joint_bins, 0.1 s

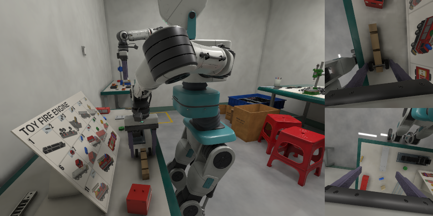R joints -17 132 23 104 -51 81 -154, 406 -350 287, 0 0 -100, 0 100 0, 128. L joints 97 47 -121 128 -103 67 -7, 328 186 20, 0 0 -100, 100 1 0, 79. Torso joints 357. Base. Camera 339 745 395, -16 -94 -30, -98 17 -1

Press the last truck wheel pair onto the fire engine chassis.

128 128 128 128 128 128 128 255 128 128 128 128 128 128 128 111 128 128 128 128
